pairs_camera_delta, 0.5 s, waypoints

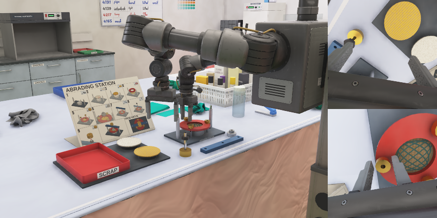R 114 45 1729, 2 96 27, 72 17 -67, 37. L -7 34 1426, 2 96 28, -93 -8 36, 110. Base. Camera 596, -2 -96 -28

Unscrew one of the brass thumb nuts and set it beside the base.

R: position x=+0 y=-1 z=+0 rotation rx=+1.2 ry=+66.0 rz=+18.9 | L: position x=+0 y=+0 z=+0 | base forward=+0 left=+0 turn_left=+0.0
